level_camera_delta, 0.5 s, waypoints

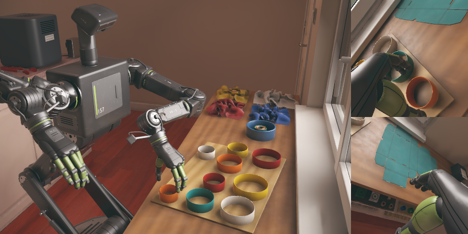R -290 492 796, 0 100 0, 87 0 -50, 96, tips 15 -12 123, 21 106 124, 4 106 125, -13 107 122, -28 104 102. L -26 658 1006, -1 100 0, -75 0 66, 81, tips 15 1 124, 24 -94 125, 6 -95 126, -10 -41 66, -21 -40 59. Base. Camera 728, 0 38 92, 100 1 0

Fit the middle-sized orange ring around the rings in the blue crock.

R500500500500500500500 L498527500500500500499i500500500m500500500r500500500l500500499 B500500500
